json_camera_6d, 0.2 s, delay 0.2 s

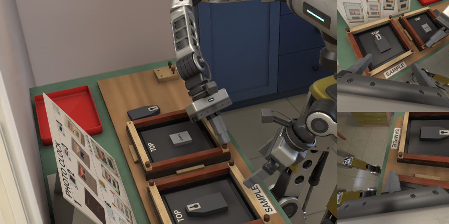R 146 71 1461, 43 90 -3, -81 36 -47, 0. L 201 121 1263, -53 53 66, 40 -53 75, 110. Base. Camera 955, -8 -83 -55
{"right": {"position": [0.146, 0.071, 1.461], "rotation": [0.412, -0.221, -0.884, -0.806, 0.365, -0.467], "gripper": 0.000}, "left": {"position": [0.201, 0.121, 1.263], "rotation": [-0.746, -0.663, -0.065, 0.404, -0.528, 0.747], "gripper": 0.110}, "base": [0.000, 0.000, 0.000]}

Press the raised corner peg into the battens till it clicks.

{"right": {"position": [0.145, 0.081, 1.469], "rotation": [0.412, -0.217, -0.885, -0.805, 0.368, -0.465], "gripper": 0.000}, "left": {"position": [0.199, 0.123, 1.263], "rotation": [-0.747, -0.661, -0.065, 0.404, -0.530, 0.745], "gripper": 0.110}, "base": [0.000, 0.000, 0.000]}
